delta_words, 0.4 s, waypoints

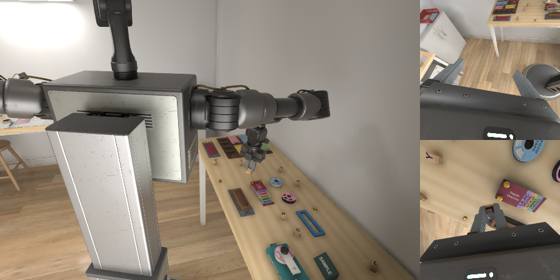R 203 655 961, -4 100 9, 78 8 -63, 19. L -682 342 956, 60 61 53, 36 39 -85, 110. Base. Camera 1561, 0 46 89, 100 -1 0

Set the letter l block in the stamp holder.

R left 21 up 6 near 19 tipnear 5 cw 39 close 19 L right 0 B500500500
